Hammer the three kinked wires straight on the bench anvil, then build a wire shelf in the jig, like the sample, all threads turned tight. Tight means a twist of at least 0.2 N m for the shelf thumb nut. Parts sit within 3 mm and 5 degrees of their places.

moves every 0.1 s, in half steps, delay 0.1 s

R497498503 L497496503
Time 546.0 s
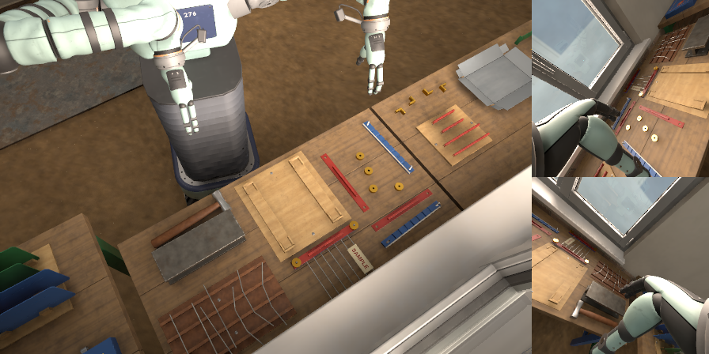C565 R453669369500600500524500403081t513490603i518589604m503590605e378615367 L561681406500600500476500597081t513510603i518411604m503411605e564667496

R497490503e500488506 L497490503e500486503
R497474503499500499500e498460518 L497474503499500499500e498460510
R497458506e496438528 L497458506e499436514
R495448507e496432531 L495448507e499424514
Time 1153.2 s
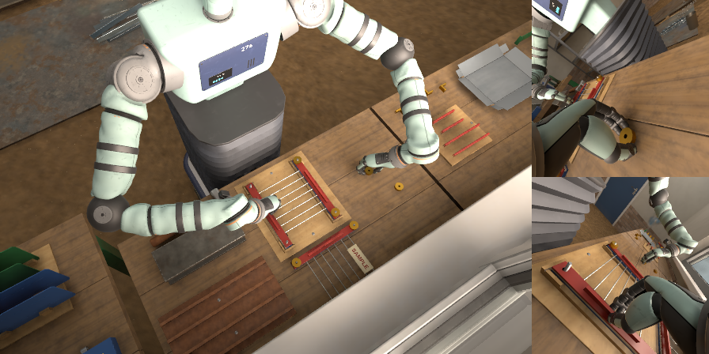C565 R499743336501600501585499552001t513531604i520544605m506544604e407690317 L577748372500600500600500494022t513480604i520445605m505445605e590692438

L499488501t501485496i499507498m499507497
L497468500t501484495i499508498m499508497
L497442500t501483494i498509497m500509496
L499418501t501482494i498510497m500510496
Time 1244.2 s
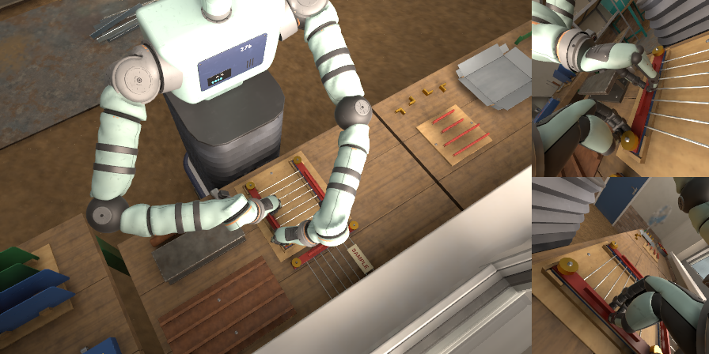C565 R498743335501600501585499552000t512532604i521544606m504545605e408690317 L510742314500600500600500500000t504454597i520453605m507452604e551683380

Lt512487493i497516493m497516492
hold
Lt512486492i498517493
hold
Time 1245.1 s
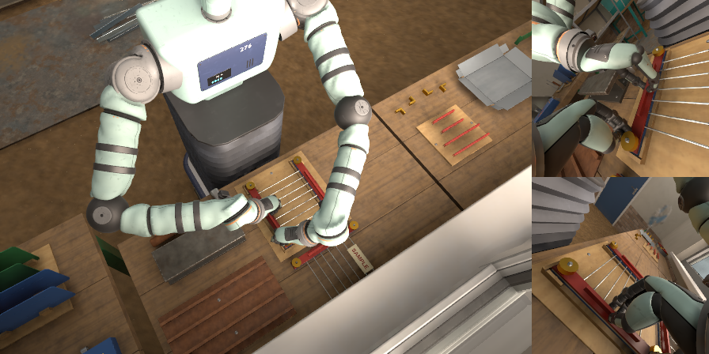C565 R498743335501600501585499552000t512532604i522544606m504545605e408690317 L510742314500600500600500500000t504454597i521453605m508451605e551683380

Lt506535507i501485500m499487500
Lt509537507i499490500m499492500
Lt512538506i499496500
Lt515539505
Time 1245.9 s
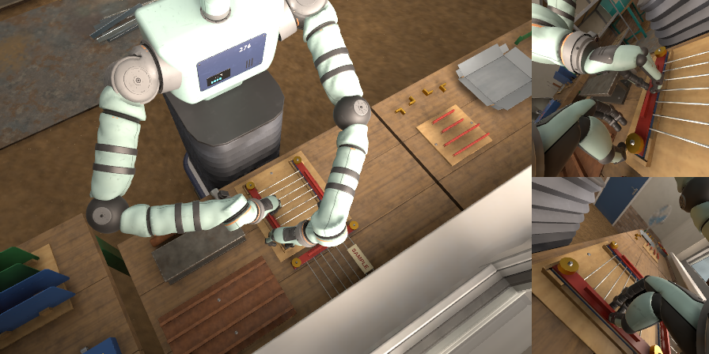C565 R498743335501600501585498552001t512532604i521545606m504546605e408690317 L508740313499600499600501499022t502472600i520437605m505437605e550682379

Lt523542500
Lt518532499
Lt498489501
Lt492478503
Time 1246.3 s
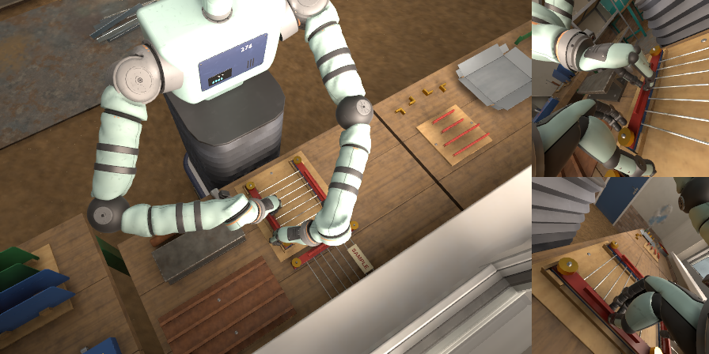C565 R499743336501600501585499552001t513530604i520543605m504544604e408690317 L512742314500600500600500500060t523510602i520437605m505437605e552683380

Lt493478501
Lt496487500
L500498503500478500500t497494499
L501498501500438500500t498497500e559498530
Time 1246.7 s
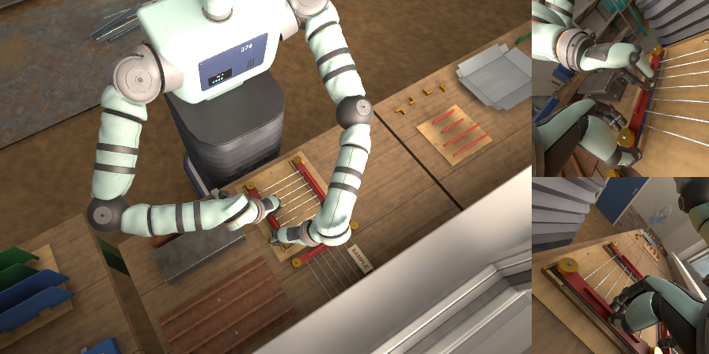C565 R498743336501600501585499552000t512531604i520543605m504544604e408690317 L511742314500600500600500503036t515486604i520437605m505437605e553683381

L503496503500412500500
L501496504499404501500
L500496503499406501500
L498498504500412503500e521478508
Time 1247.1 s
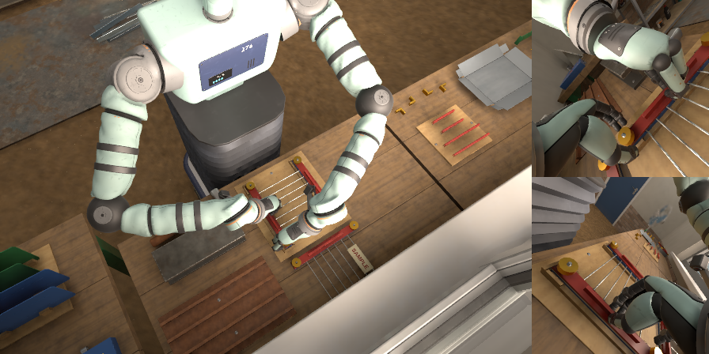C565 R499743336501600501585499552001t512531604i520543605m504544604e407690317 L512742314501600500583499556034t513484604i520437605m505437605e565679387

L497498503500428503500e508510509
L500496500499460501500
hold
hold
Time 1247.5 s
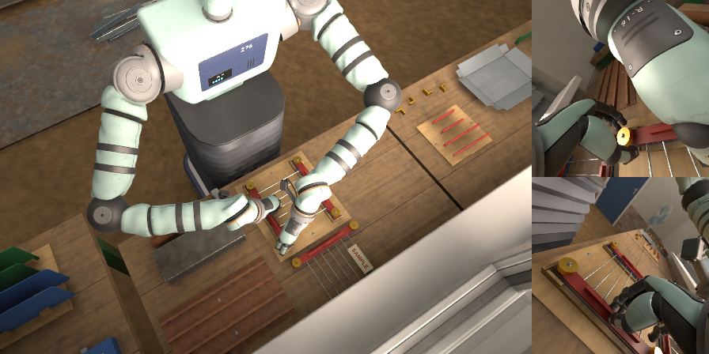C565 R498743336501600501585499552000t512531604i520543605m504544604e407690317 L511742314500600500546500589034t513484604i520437605m505437605e568678388

hold
hold
hold
hold
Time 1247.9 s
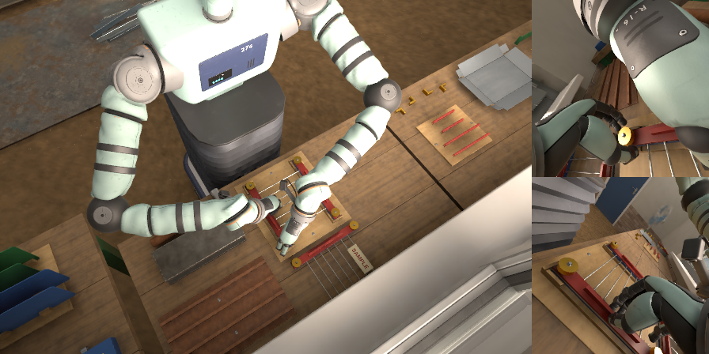C565 R498743336501600501585499552000t512531604i520543605m504544604e407690317 L511742314500600500545500589034t513484604i520437605m505437605e568678388

hold
Rt502518493m500492496
hold
hold
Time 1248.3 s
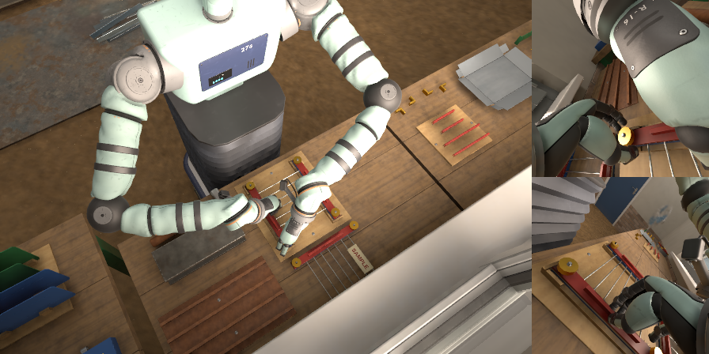C565 R498743336501600501585499552001t513531604i520544605m504544604e407690317 L511742314500600500545500589034t513484604i520437605m505437605e568678388

hold
hold
hold
hold
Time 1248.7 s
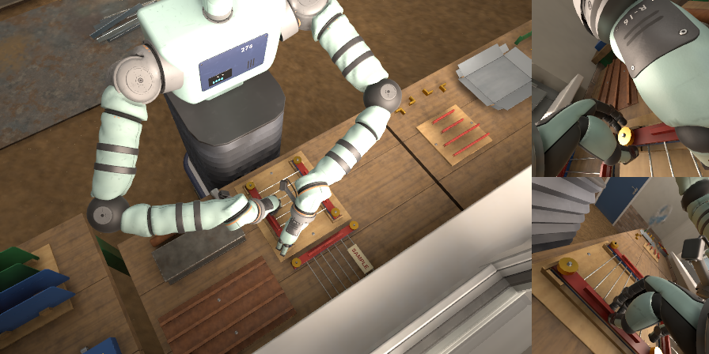C565 R498743336501600501585499552001t513531604i520544605m504544605e407690317 L511742314500600500545500589034t513484604i520437605m505437605e568678388

hold
hold
hold
hold
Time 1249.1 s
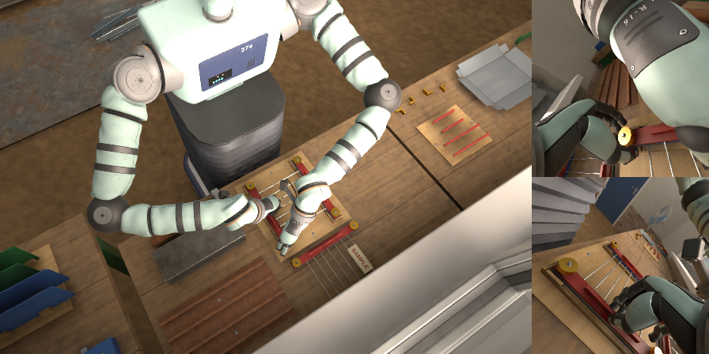C565 R498743335501600501585499552001t513531604i520544605m504544605e407690317 L511742314500600500545500589034t513484604i520437605m505437605e568678388

hold
Lt500497500i500503500m500503500
Lt500496500i500504500m500504500
Lt500496500i500504500m500504500
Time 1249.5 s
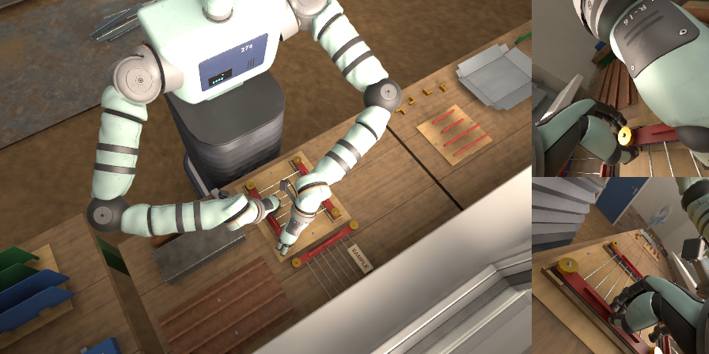C565 R498743335501600501585499552001t513531604i520544605m504544605e407690317 L511742314500600500545500589033t513483604i520438605m505438605e568678388

Lt500496500i500504500m500504500
Lt500496500i500504500m500504500
Lt500496500i500504500m500504500
Lt500496500i500504500m500504500
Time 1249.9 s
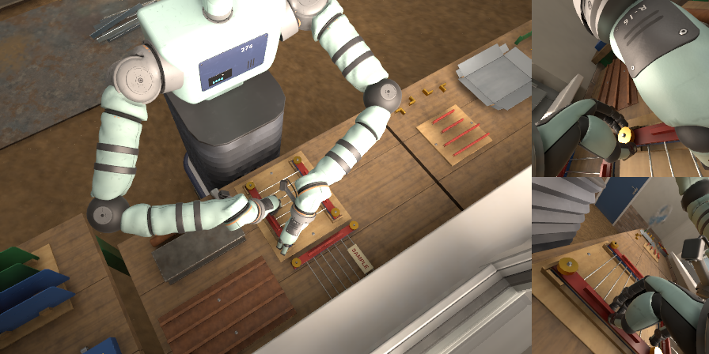C565 R498743336501600501585499552001t513531604i520544605m504544605e407690317 L511742314500600500545500589022t513478604i520444605m505443605e568678388

Lt499501500i500504500m500499500
Lt500492498i499503499m500504499
Lt502479493i498508497m500510496
Lt503473489i498512496m500513495
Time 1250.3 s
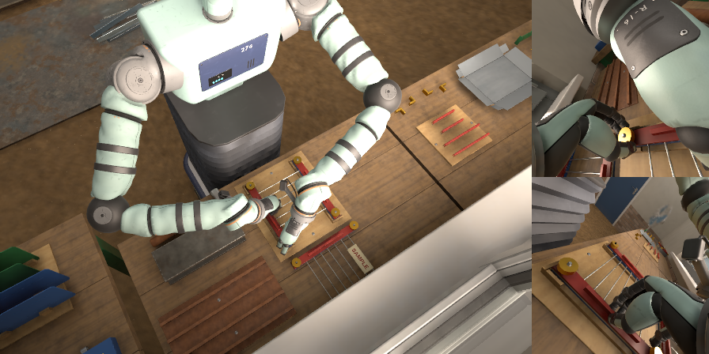C565 R498743335501600501585499552001t513531604i520544605m504544605e407690317 L511742314500600500545500589020t513477605i521446605m505444605e568678388

Lt502479492i498510497m500510496
L500496503500504500500t502479492i498511497m499512495
L499498501500518500500t501479492
L500498500500534500500
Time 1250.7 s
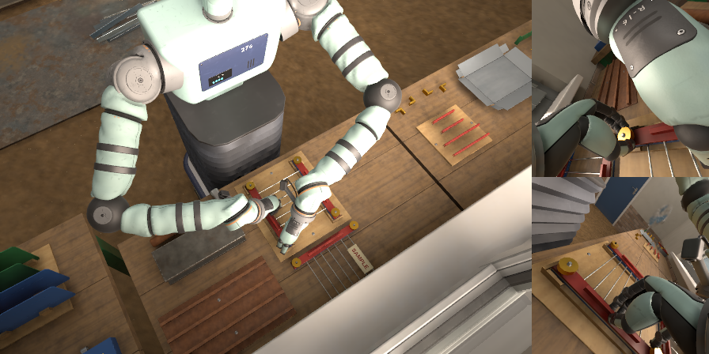C565 R498743335501600501585499552001t513531604i520544605m504544605e407690317 L511742314500600500548500588017t514475604i520446605m505445605e568677388

L500498500500548500500t501478491
L500498500500552500500t500476490i498512495
L499496501499532501500t498473489i498514495m500512495
Lt496470486i498516493m500512494
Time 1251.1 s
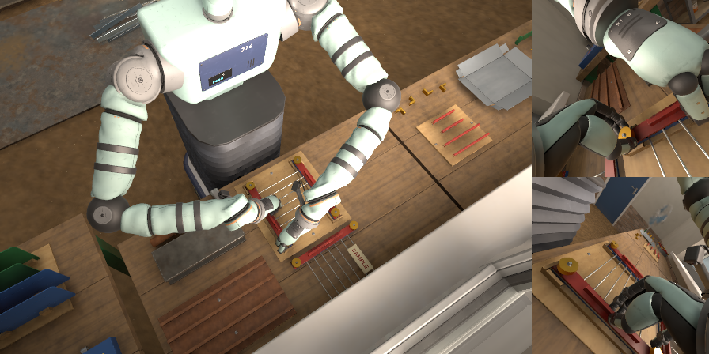C565 R498743335501600501585499552001t513531604i520544605m504544605e407690317 L512742314500600500572500570016t518475604i519446605m504447604e567677387

Li499517494m500512494
Lt495470486
Lt494471486
hold
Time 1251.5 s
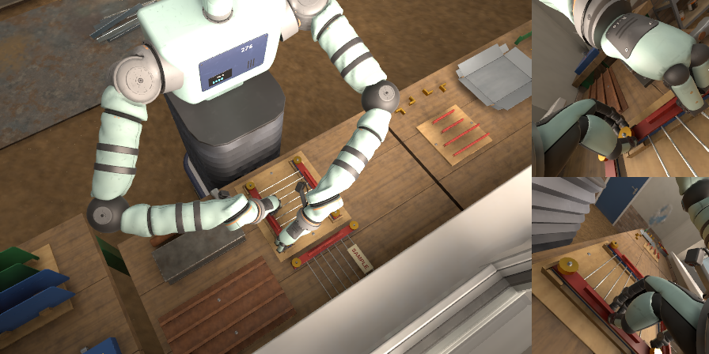C565 R498743335501600501585499552001t513531604i520544605m504544605e407690317 L511742314499600500575501567015t519474604i521446605m504447604e567678387

hold
hold
Lt493471486i496516494
hold
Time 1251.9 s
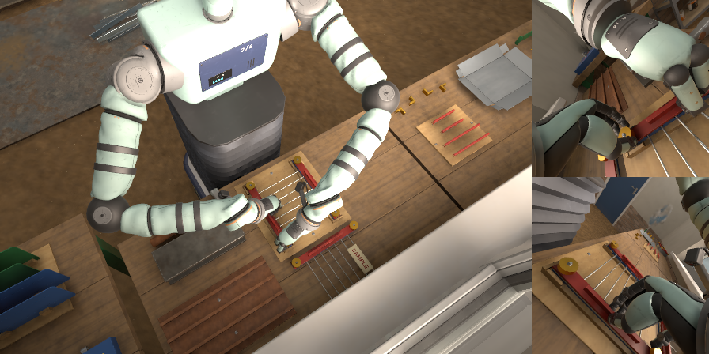C565 R498743335501600501585499552001t513531604i520544605m504544605e407690317 L511742314499600500574501567015t519474604i521446605m504447604e567678387

hold
Lt492471486
hold
hold
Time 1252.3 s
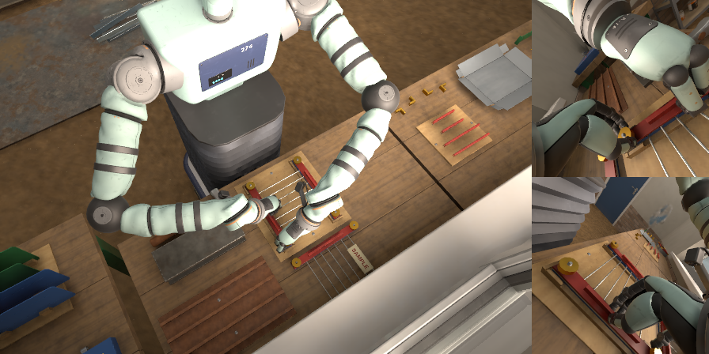C565 R498743335501600501585499552001t513531604i520544605m504544605e407690317 L511742314499600500574501567015t518474604i519446605m504447604e567678387

Rt502519492i496488495m500492495
Lt491471486m501513494
hold
Ri499490495
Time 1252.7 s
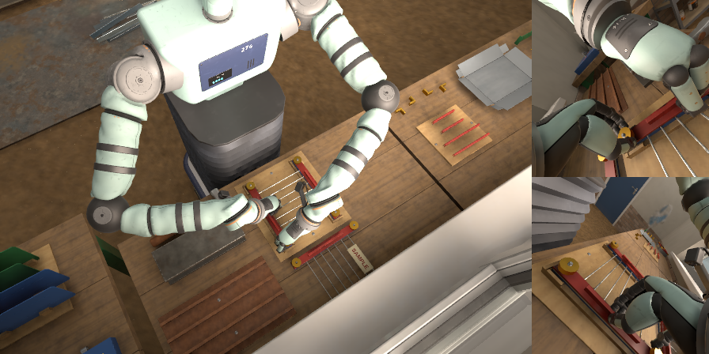C565 R498743335501600501585499552001t512531604i517544605m504544604e407690317 L511742314499600500574501567015t517474604i519446605m504447605e567678387

hold
Lt490471486
hold
hold
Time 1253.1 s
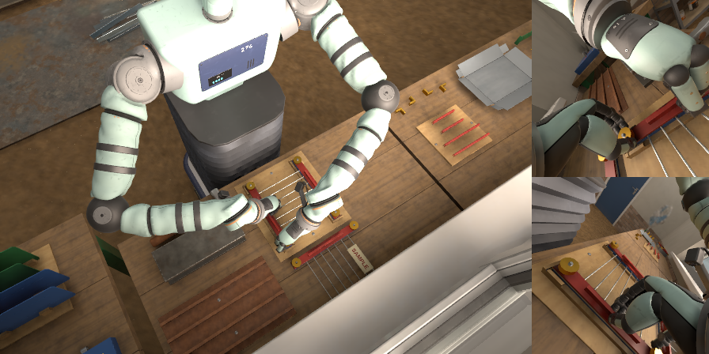C565 R498743335501600501585499552001t512531604i518544605m504544604e407690317 L511742314499600500574501567016t517474604i519446605m505446605e567678387

hold
Lt489471485i499516494
hold
hold
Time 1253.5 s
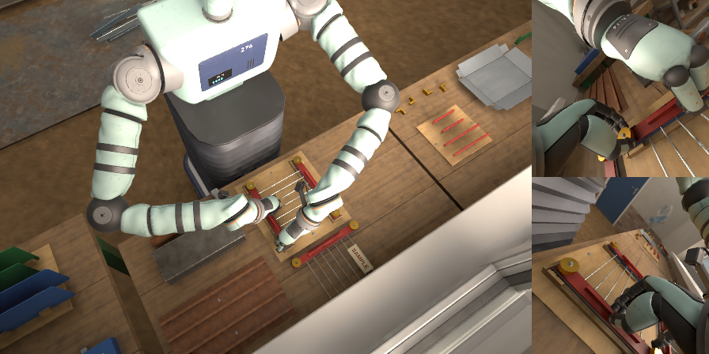C565 R498743335501600501585499552001t512531604i518544605m504544604e407690317 L511742314499600500574501567016t516475604i520446605m505446605e567678387

hold
Li497514495
hold
hold
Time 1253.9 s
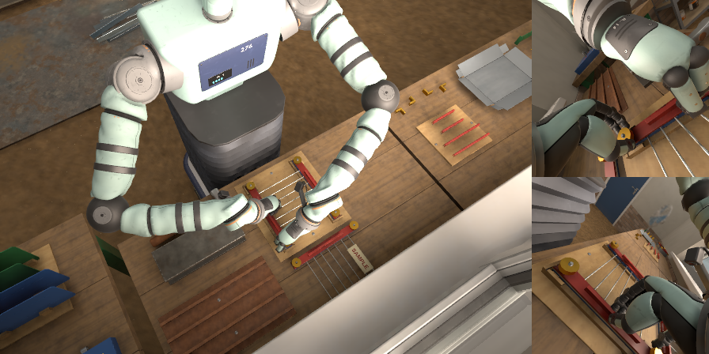C565 R498743335501600501585499552001t512531604i518544605m504544604e407690317 L511742314499600500574501567016t514475604i521447605m505446605e567678387

hold
hold
L503498500500522497500
L503498500499544499500
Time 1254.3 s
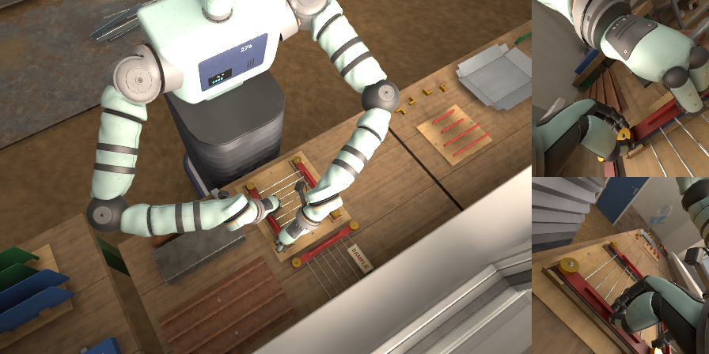C565 R498743335501600501585499552001t512531604i518544605m504544604e407690317 L511742314500600500576500565016t514475604i520447605m505446605e566679387

L501496499500550500500
L501496499500546500500
L501496499499530501500
hold
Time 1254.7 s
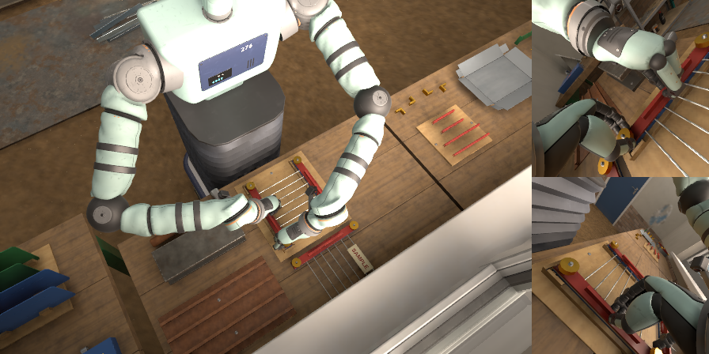C565 R498743335501600501585499552001t512531604i518544605m504544604e407690317 L511742314500600500592500540015t516474604i520448605m505445605e562682386

L500496500
hold
L500496500500504500500
Rt501519492i499490496
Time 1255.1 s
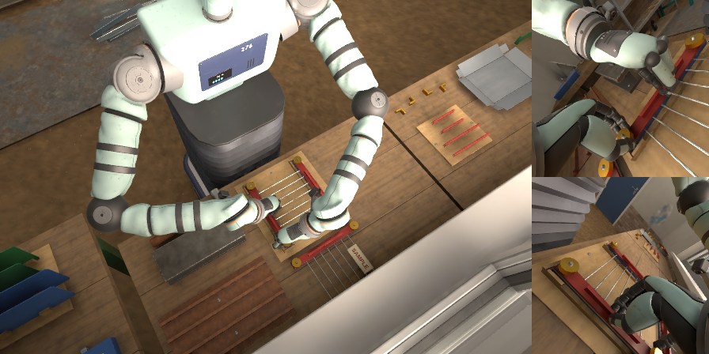C565 R498743335501600501585499552001t512531604i518544605m504544604e407690317 L511742314499600500593501536015t516474604i520448605m505445605e562682385

hold
hold
L501496499499528499500
L501496499499550499500
